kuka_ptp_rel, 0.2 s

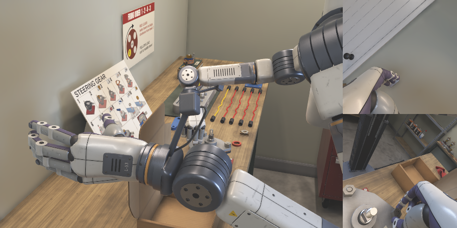R joints 45 30 -54 66 88 -91 -104, 505 -181 110, 0 0 -100, -62 78 0, 5, tips 15 32 124, 15 61 126, 6 44 71, -10 40 63, -21 39 57. L joints -33 18 49 135 54 -24 75, 400 467 458, 91 -40 3, -40 -91 -9, 96, tips 15 12 123, 21 -106 124, 4 -106 125, -13 -107 122, -28 -104 102. Torso joints 928. Base. Camera -20 886 725, 46 -79 -39, -86 -51 2

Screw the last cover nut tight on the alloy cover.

R: PTP_REL {A1 -6.12, A2 5.91, A3 3.41, A4 10.00, A5 -0.76, A6 13.99, A7 21.44}
R: GRIP(0.0)
R: SET_thumb({thumb_x 0.7, thumb_y 1.7, thumb_z -1.4})
R: SET_index({index_x 0.2, index_y -2.5, index_z -1.2})
R: SET_middle({middle_x 0.0, middle_y 0.1, middle_z -1.2})
R: SET_ring({ring_x 0.0, ring_y -0.1, ring_z -1.3})
R: SET_little({little_x 0.8, little_y 1.1, little_z -1.8})
L: PTP_REL {A1 0.30, A2 0.11, A3 0.20, A4 0.10, A5 -0.18, A6 -0.49, A7 0.31}
SET_torso({t1 -2.0})
